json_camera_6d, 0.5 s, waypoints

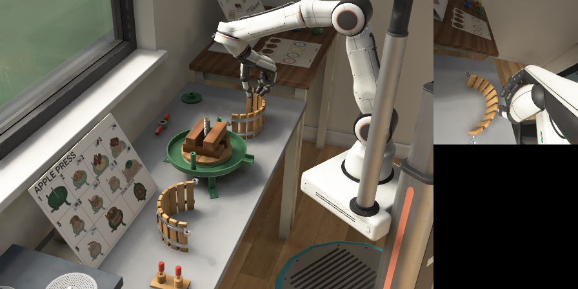R 143 -194 2012, -2 83 56, 86 -27 43, 22, tips 22 45 176, 33 88 178, 9 88 177, -14 57 94, -30 56 85. Base. Camera 1148, 0 -83 -56
{"arm": {"position": [0.143, -0.194, 2.012], "rotation": [-0.505, -0.490, 0.710, 0.863, -0.273, 0.426], "gripper": 0.022, "thumb": [0.022, 0.045, 0.176], "index": [0.033, 0.088, 0.178], "middle": [0.009, 0.088, 0.177], "ring": [-0.014, 0.057, 0.094], "little": [-0.030, 0.056, 0.085]}, "base": [0.000, 0.000, 0.000]}

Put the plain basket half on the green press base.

{"arm": {"position": [0.163, -0.187, 2.046], "rotation": [0.037, -0.551, 0.833, 0.999, 0.026, -0.027], "gripper": 0.023, "thumb": [0.021, 0.045, 0.176], "index": [0.034, 0.088, 0.178], "middle": [0.009, 0.088, 0.178], "ring": [-0.014, 0.057, 0.093], "little": [-0.030, 0.055, 0.085]}, "base": [0.001, 0.000, 0.000]}
